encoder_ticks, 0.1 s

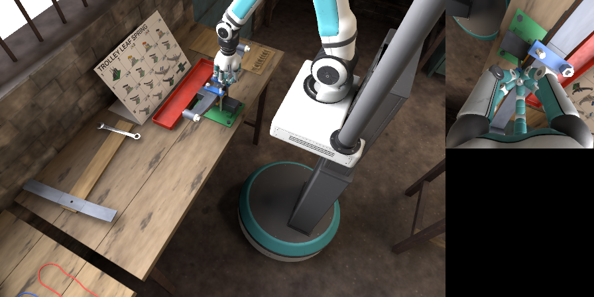R joints 3 17 133 1 29 19, 437 -15 1017, 0 0 -100, 92 -38 0, 13, tips 0 -15 145, 13 -4 145, 9 10 145, -7 13 145, -15 -5 146. Torso joints 810. Base. Camera 31 793 1923, 25 -47 -85, -88 -47 0
2078,2246,3564,2054,2378,2267,13,0,-15,145,13,-4,145,9,10,145,-7,13,145,-15,-5,146,810,0,0,2048

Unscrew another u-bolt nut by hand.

2080,2246,3563,2054,2381,1969,0,0,-6,140,2,-3,139,1,2,139,-3,2,138,-3,1,138,810,0,0,2048
